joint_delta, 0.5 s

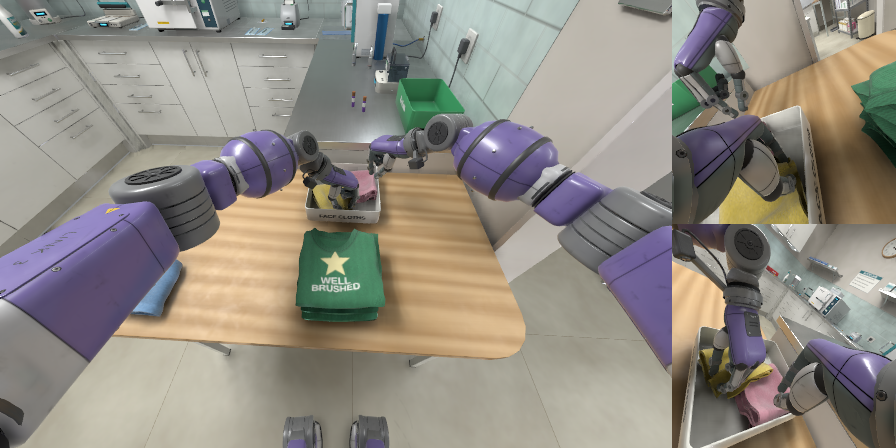R joints 90 35 -68 71 83 -42 -20, 662 -109 909, 15 14 -98, 69 70 20, 0, tips 15 38 124, 16 56 126, 7 44 75, -10 40 66. L joints 96 9 -86 42 109 -52 -52, 609 -27 827, -7 -3 -100, -30 95 -1, 7, tips 16 -31 122, 16 -63 123, 6 -43 70, -10 -40 62. Torso joints 435. Base. Head 0 52. Camera 160 0 1311, 62 0 -78, 0 -100 0

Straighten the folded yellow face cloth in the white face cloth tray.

R500499500499500500499500t500500500i500500500r500500500 L495508502508499502497493t500493499i501508499m500500494r500499496 B500500500
